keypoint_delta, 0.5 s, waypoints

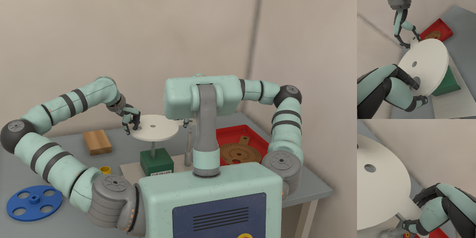R 44 610 1175, -1 100 1, -38 -2 93, 34, tips 13 16 104, 20 62 105, 5 62 105. L -133 610 1092, -1 100 0, -69 -1 -73, 5, tips 13 -26 104, 13 -50 105, 6 -38 53. Base. Camera 812, 2 45 89, 100 -5 0

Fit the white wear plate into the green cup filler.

R501511499495500512506502485t502525492i499486497m500487496 L500512500506499501499499494t507476490i505522490m500500501 B500500500
